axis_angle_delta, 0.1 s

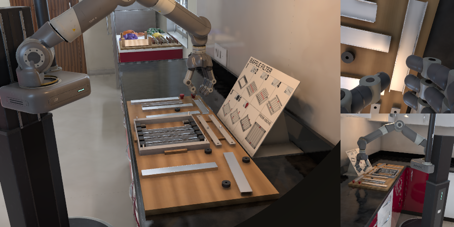R 438 558 110, 0 0 -100, 66 75 0, 20, tips 0 -23 176, 30 21 178, 0 21 178, -30 21 178. Base. Camera 1110 -828 586, -48 80 -36, 86 50 -3

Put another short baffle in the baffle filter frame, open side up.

position: -0.4 2.7 -0.8; rotation: 0.06 -0.02 -1.00 7.5; gripper: 2.1; thumb: 0.0 0.0 0.0; index: 0.0 0.0 0.0; middle: 0.0 0.0 0.0; ring: 0.0 0.0 0.0
base: 0.0 0.0 0.0
